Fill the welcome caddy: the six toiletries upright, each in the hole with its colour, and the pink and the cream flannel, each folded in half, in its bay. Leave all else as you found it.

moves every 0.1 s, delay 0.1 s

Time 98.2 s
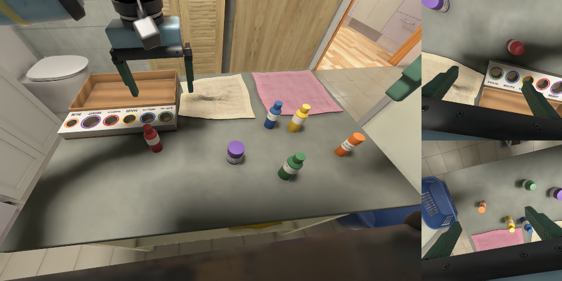C553 R574534296500600500401500489110e625489239 L469554325500600501401500488110e407510281 E493553

hold
B500498498
B501492493
B503485487
B504478481
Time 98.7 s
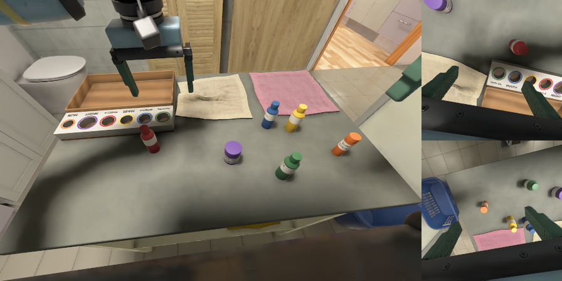C553 R574534296501600500401501489110e625489240 L470554325500600501401500488110e406510281 E493553

B505472477
B505469474
B505468473
B505469473
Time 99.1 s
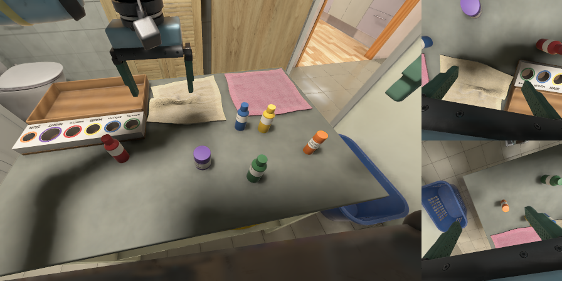C553 R574534296500600500401500489110e623489240 L469554325500600501401500488110e404510279 E493553

B505471476
B504475479
B503481484
B502489490
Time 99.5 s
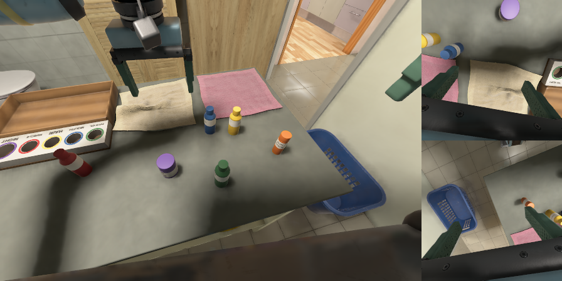C554 R574535296500600500401500489110e624489240 L469554325499600501401499488110e405510280 E493553

hold
hold
hold
hold
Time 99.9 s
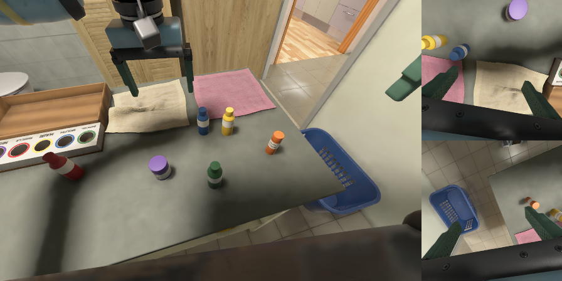C553 R574534296500600500401500489110e626489239 L469554325500600501401500488110e407510281 E493553

hold
hold
hold
E503499
E520495
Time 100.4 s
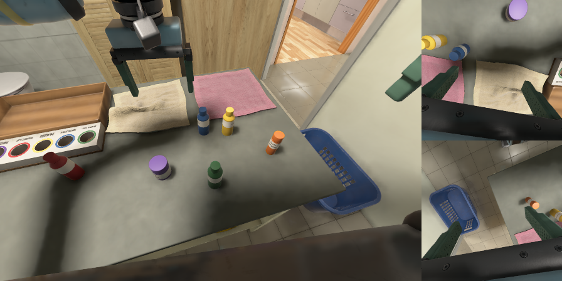C553 R574534296500600500401500489110e625489239 L469554325500600501401500488110e407510281 E493553

E546488
E567483
E568482
E547488
